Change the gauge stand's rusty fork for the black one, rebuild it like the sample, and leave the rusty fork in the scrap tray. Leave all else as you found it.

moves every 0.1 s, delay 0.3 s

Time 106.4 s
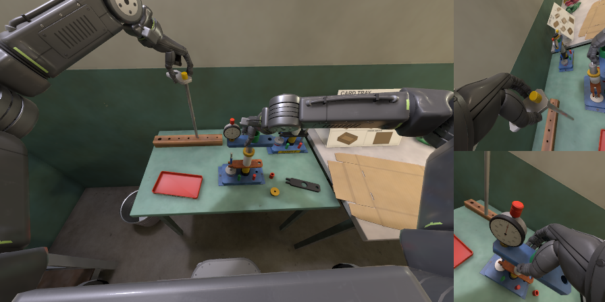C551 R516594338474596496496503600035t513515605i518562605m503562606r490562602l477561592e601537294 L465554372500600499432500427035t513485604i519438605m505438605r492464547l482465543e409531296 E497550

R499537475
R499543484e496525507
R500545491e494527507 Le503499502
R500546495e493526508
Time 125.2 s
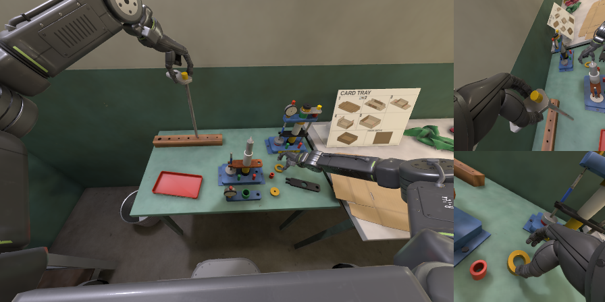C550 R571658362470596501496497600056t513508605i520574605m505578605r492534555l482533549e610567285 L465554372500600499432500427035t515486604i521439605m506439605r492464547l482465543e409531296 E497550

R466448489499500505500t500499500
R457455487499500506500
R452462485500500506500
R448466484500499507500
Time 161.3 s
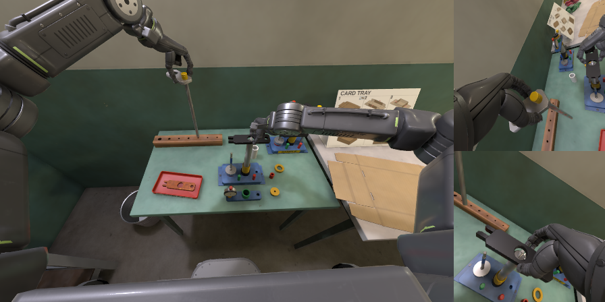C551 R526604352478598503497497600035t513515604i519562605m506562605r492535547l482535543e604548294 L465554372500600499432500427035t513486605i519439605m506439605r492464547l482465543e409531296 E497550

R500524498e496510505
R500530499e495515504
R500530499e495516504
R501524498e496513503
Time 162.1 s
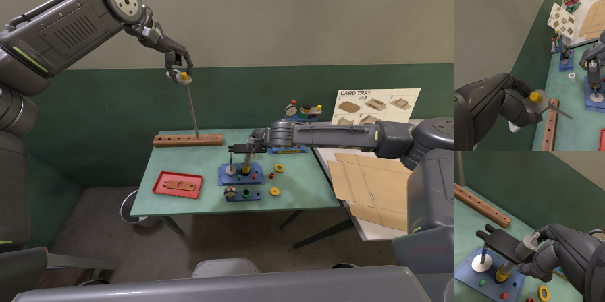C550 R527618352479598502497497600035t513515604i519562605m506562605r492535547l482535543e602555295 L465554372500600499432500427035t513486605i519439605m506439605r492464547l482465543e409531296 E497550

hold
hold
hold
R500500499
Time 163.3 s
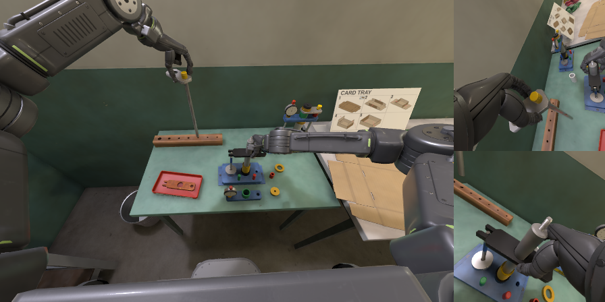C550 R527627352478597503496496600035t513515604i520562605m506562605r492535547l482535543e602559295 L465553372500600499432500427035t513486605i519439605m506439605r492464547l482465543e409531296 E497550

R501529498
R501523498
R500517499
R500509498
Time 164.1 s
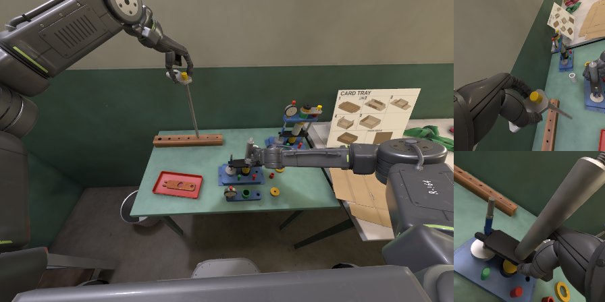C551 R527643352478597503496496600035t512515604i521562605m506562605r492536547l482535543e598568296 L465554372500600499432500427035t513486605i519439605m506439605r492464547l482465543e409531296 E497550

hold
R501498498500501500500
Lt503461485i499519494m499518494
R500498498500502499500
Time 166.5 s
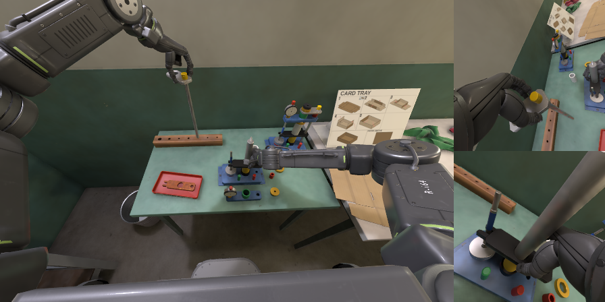C550 R527644352480598503500497600035t514515604i520562605m505562605r492536547l482535543e597569297 L465554372500600499432500427035t513486605i520439605m505439605r492464547l482465543e409531296 E497550

hold
hold
hold
hold
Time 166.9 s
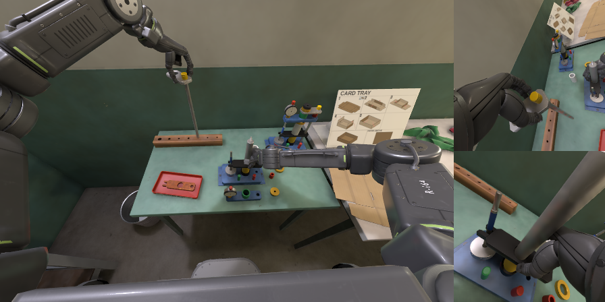C550 R526644352479598502497497600035t513515604i520562605m505562605r492536547l482535543e597569297 L465554372500600499432500427035t513486605i520439605m505439605r492464547l482465543e409531296 E497550

hold
hold
hold
hold
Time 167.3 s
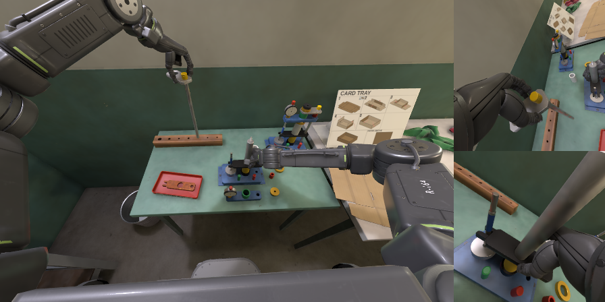C550 R526644352479598502496497600035t512515604i520562605m505562605r492536547l482535543e597569297 L465554372500600499432500427035t513486605i520439605m505439605r492464547l482465543e409531296 E497550

R500500498t503531490i498484496m500486495
Rt501514498i499493499m500494499
Rt500499500i500501500m499500500
Rt500499500m500501500
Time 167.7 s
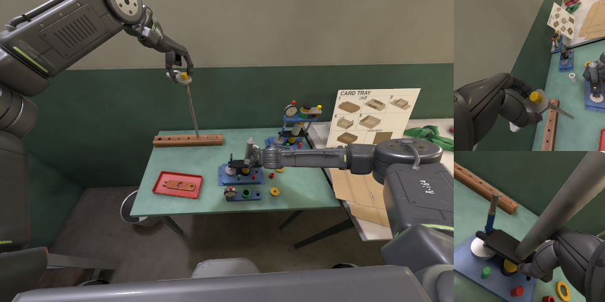C550 R526644352479598502497497600035t512515604i520562605m505562605r492536547l482535543e597569297 L465554372500600499432500427035t513486605i520439605m505439605r492464547l482465543e409531296 E497550

Rt500499500i500502500m500502500
Rt500499500i500502500m500502500
Rt500496500i500504500m500504500
Rt500492500i500509500m500509500r500499501l500499501
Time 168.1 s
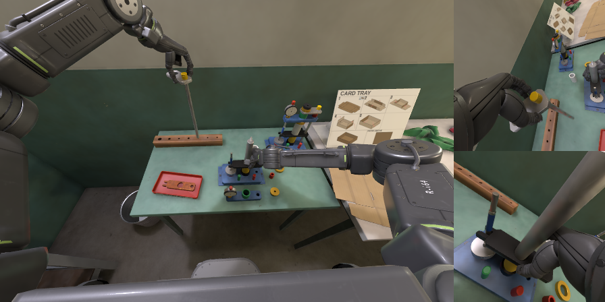C550 R526644352479598502496497600039t512512605i520564605m504564606r492536547l482535543e597569297 L465554372500600499432500427035t513486605i520439605m505439605r492464547l482465543e409531296 E497550

R499499499t500494500i500507500m501507500r500498505l500498504
Rr500499504l500499503
Rr500499503l501499505
R502496499t500501500r500500502
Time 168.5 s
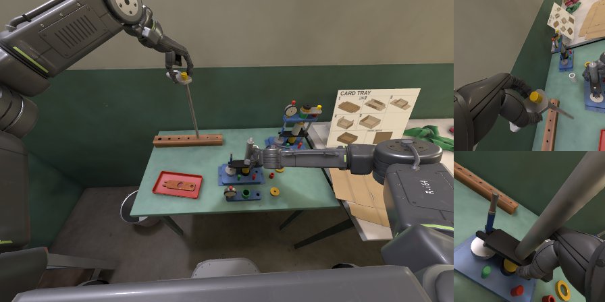C550 R526644352479598502497497600052t512507605i520571605m505571606r492535547l481534543e597569297 L465554372500600499432500427035t513486605i520439605m505439605r492464547l482465543e409531296 E497550

R506493499l501500503
R514485500r500500502
R523479501l500500501
R535477508r500500502e520478488
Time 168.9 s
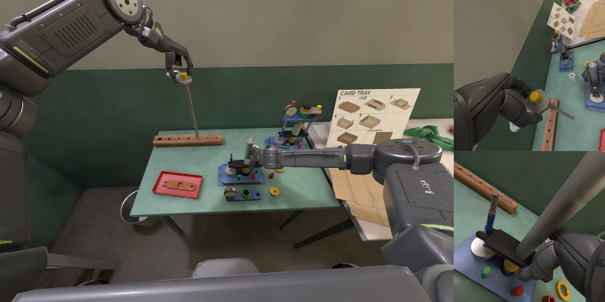C550 R527644352479598502496497600055t512506605i520573605m505573606r492534552l482533548e598568297 L465554372500600499432500427035t513486605i520439605m505439605r492464547l482465543e409531296 E497550

R545480517500499501500e519479487
R538488534499499506500r500500502e508483496
R521496550499500511500e490492510
R503504560499500514500e471498525
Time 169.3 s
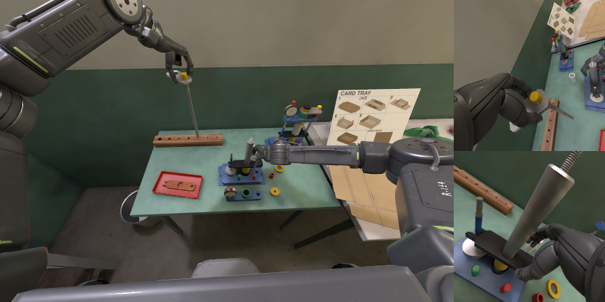C550 R535637354479598502496497600054t512506605i520573605m505573606r492534554l482533550e605562292 L465554372500600499432500427035t513486605i520439605m505439605r492464547l482465543e409531296 E497550

R492509562499501515500
R489517551500501512500e456510530
R491523536501501509500e463524521
R495525519e476529509
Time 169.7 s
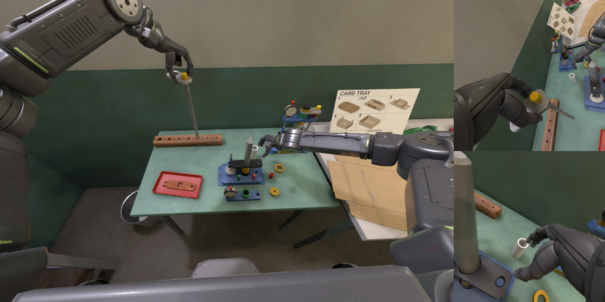C550 R542637370468595500496499600054t512506605i520573605m505573606r492534556l482533550e598560298 L465554372500600499432500427035t513486605i520439605m505439605r492464547l482465543e408531297 E497550

R498520507e486524502
R499513500e492515500
R499507498
hold
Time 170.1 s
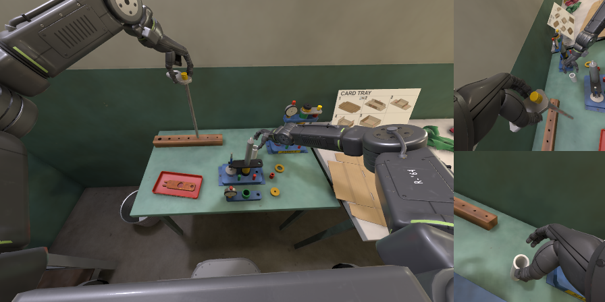C551 R539644383458591500496498600054t512506605i520573605m505573606r492534556l482533550e590567302 L465554372500600499432500427035t513486605i520439605m505439605r492464547l482465543e409531296 E497550

hold
hold
hold
hold
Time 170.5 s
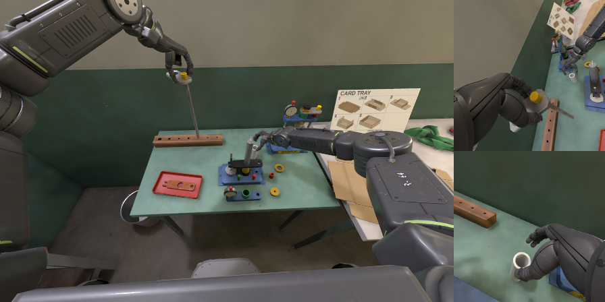C550 R539647383458591500497498600054t512506605i520573605m505573606r492534556l482533550e588569303 L465554372500600499432500427035t513486605i520439605m505439605r492464547l482465543e409531296 E497550

hold
R499498497
R499497496
hold
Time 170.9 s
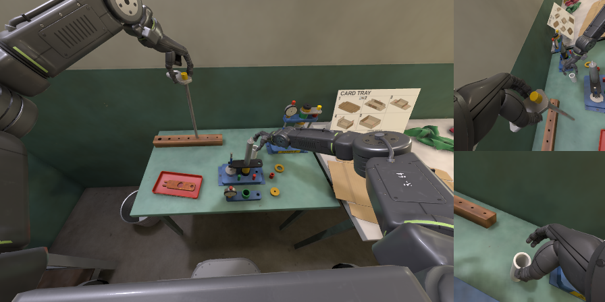C550 R539647383458591500497498600054t512506605i520573605m505573606r492534556l482533550e588569303 L465554372500600499432500427035t513486605i520439605m505439605r492464547l482465543e409531296 E497550

hold
hold
hold
R499502498t500501500i500498500m500498500
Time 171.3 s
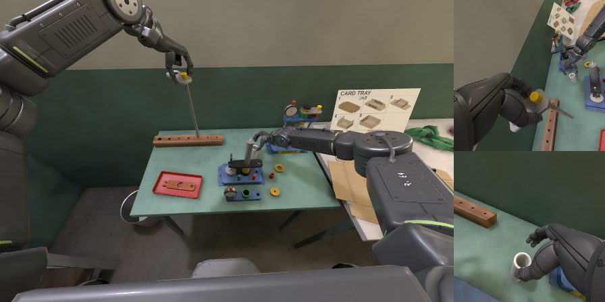C550 R539647383458591500497498600054t512506605i520573605m505573606r492534556l482533550e589568303 L465554372500600499432500427035t513486605i520439605m505439605r492464547l482465543e409531296 E497550

R499506498t500504500i500495500m500495500
R498513498i500495500
R498516498500500501500t500504500i500495500m500495500
R499516498t500504500i500495500m500494500
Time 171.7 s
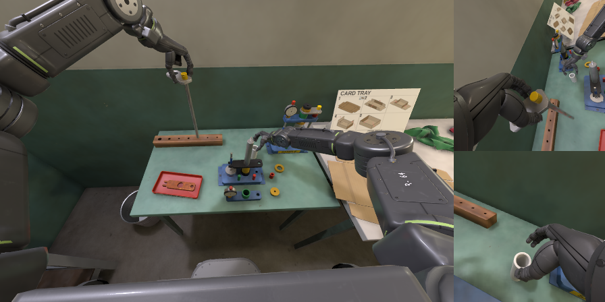C550 R539647383458591500497498600053t512507605i520572605m505572606r492534556l482533550e588569303 L465554372500600499432500427035t513486605i520439605m505439605r492464547l482465543e409531296 E497550

R499512497t500504500i500495500m500494500
R499507497t500504500i500495500m500494500
Rt500504500i500495500m500494500
Rt500499500i500495500m500494500
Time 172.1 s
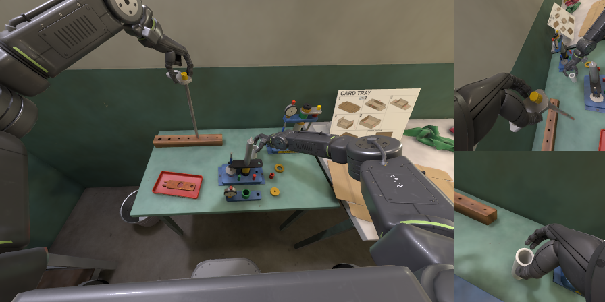C550 R539653383458591500496498600041t512512605i520565605m505565606r492534556l482533550e586574302 L465554372500600499432500427035t513486605i520439605m505439605r492464547l482465543e409531296 E497550

Rt500499500i500495500m500494500
Ri500495500m500499499
Ri500495500
Rt500506499i499498499m500496498
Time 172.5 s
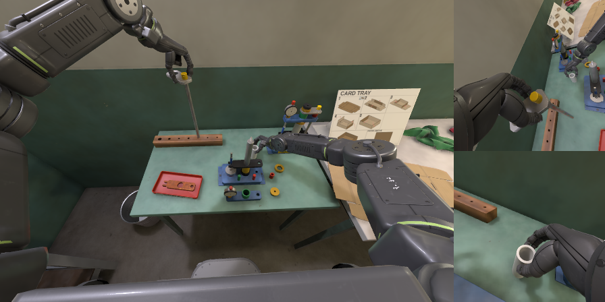C550 R539654383458591500497498600034t513513605i520559605m505559606r492534556l482533550e586575302 L465554372500600499432500427035t513486605i520439605m505439605r492464547l482465543e409531296 E497550

Rt501515498i499495499m500491498r500500498l500500499
Rt501518497i499494498m500491498l501500498
Rt501516497i499493498r500500497
Rt501517497i499492498m499491497l501500498
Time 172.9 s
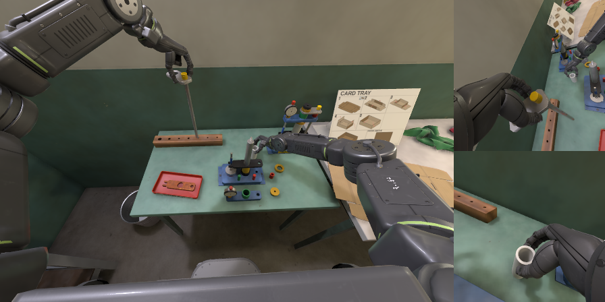C550 R539654383458591500497498600032t513512605i520557605m505557605r492534556l482533550e586575302 L465554372500600499432500427035t513486605i520439605m505439605r492464547l482465543e409531296 E497550

Rm499490497r500500498l500500498
Rt501518497i499491498r500500498l500500498
Rr500500498l500500498
Rt501519496r500500498
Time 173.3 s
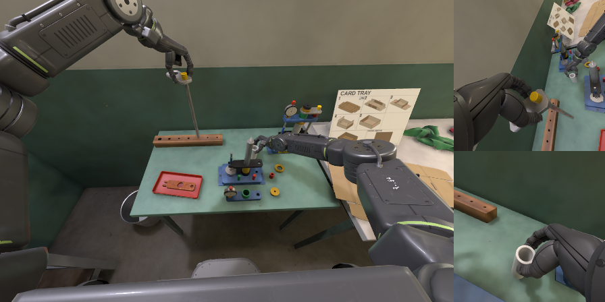C550 R539654383458591500497498600030t513514605i520557605m505556605r492534553l483533547e586575302 L465554372500600499432500427035t513486605i520439605m505439605r492464547l482465543e409531296 E497550

Rm500490496r499500498l500500498
Rt501520496i498491497r499500498l500501498
Rr500501498
R499498497t501521495
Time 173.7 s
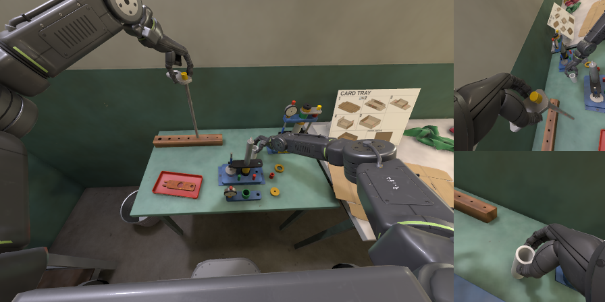C550 R539654383458591500497498600030t513513605i521556606m505556606r492534550l482533545e586575302 L465554372500600499432500427035t513486605i520439605m505439605r492464547l482465543e409531296 E497550

R499494497r500501499l500501499
R499489497t501522495m499489496
R499477497i499490497r500501499
R499466496
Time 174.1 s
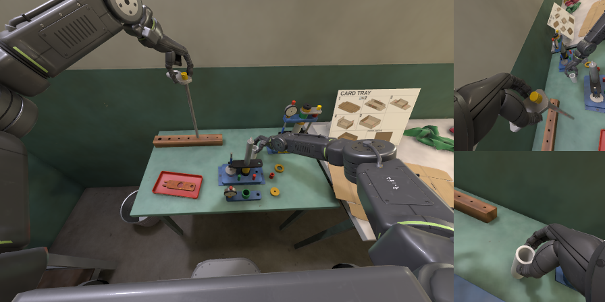C550 R539654383458591500497498600030t513513605i520556605m506556606r492535548l482534543e586574302 L465554372500600499432500427035t513486605i520439605m505439605r492464547l482465543e409531296 E497550

R498452495t501523495m500489495e516467499
R498442494e519463496
R498434493e520461494
R497431493e518463493
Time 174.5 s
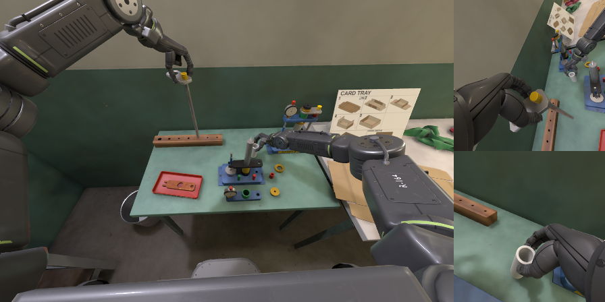C551 R539647383458591500497498600030t512513604i520556605m505556606r492535547l482535543e590567302 L465554372500600499432500427035t513486605i520439605m505439605r492464547l482465543e409531296 E497550

R497430493e516464493
R497429494e513465491
R498429494
R498429494
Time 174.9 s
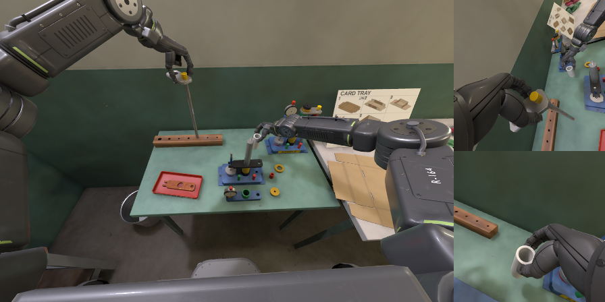C550 R538626382458591501497498600030t512513605i520556605m506556605r492536547l482535543e596554300 L465554372500600499432500427035t513486605i520439605m505439605r492464547l482465543e409531296 E497550

R496430491
R494431486e507472490
R489437476e508473488
R483446464e509474486
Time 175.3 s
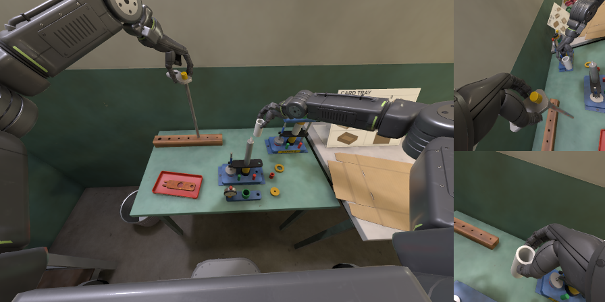C551 R538602380458591501497498600030t512513605i520556605m506556605r492536547l482535543e601543296 L465554372500600499432500427035t513486605i520439605m505439605r492464547l482465543e409531296 E497550

R477463452t503523495m499488495r499501500e510480485
R474479445e510486486
R475494447e508493490
R478504454e505497494
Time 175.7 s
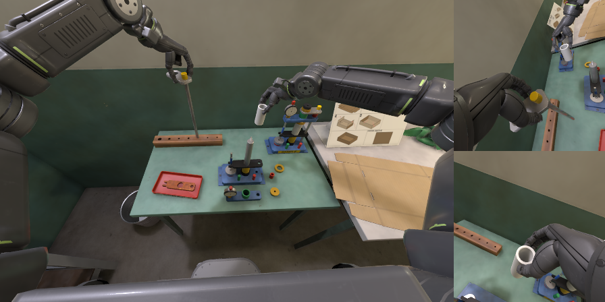C551 R534582372458591501497498600030t512513605i520556605m506556605r492536547l482535543e604535291 L465554372500600499432500427035t513486605i520439605m505439605r492464547l482465543e409531296 E497550

R484515467
R491523480
R496523491
R499518497
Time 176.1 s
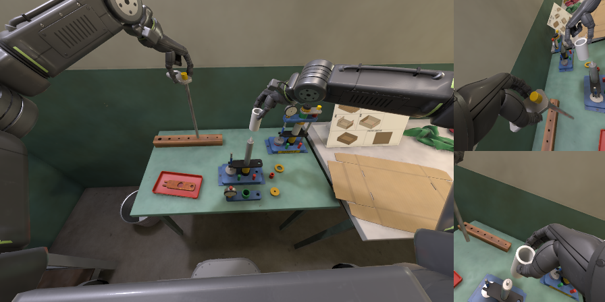C550 R526579356458591501497497600030t513513605i520556605m505555605r491536547l482535543e607533288 L465554372500600499432500427035t513486605i520439605m505439605r492464547l482465543e409531297 E497550

R499510498
R500505498
hold
hold
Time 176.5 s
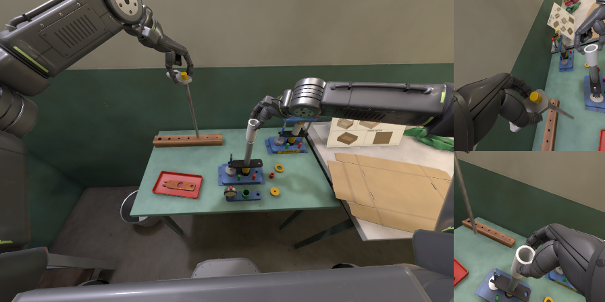C550 R524587353458591500497498600030t513513605i520556605m505555605r491536547l482535543e607536289 L465554372500600499432500427035t513486605i520439605m505439605r492464547l482465543e409531296 E497550

hold
hold
hold
R500499499
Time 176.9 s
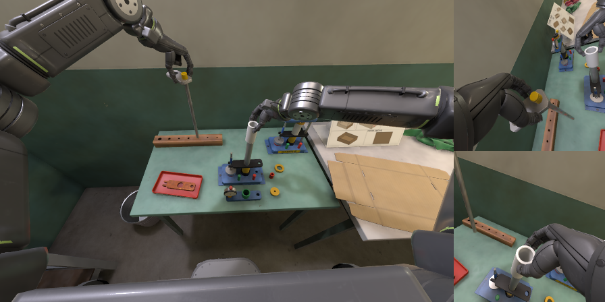C550 R524588353458591500497498600030t513513605i520556605m505555605r491536547l482535543e607536289 L465554372500600499432500427035t513486605i520439605m505439605r492464547l482465543e409531296 E497550

hold
R500500499
R500499499
R500499499
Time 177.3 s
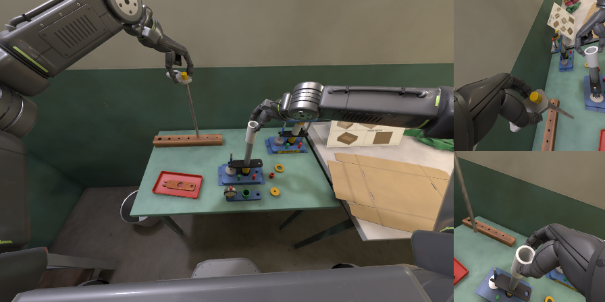C550 R524588353458591500497498600030t513513605i520556605m505555605r491536547l482535543e607536289 L465554372500600499432500427035t513486605i520439605m505439605r492464547l482465543e409531296 E497550

hold
hold
hold
hold
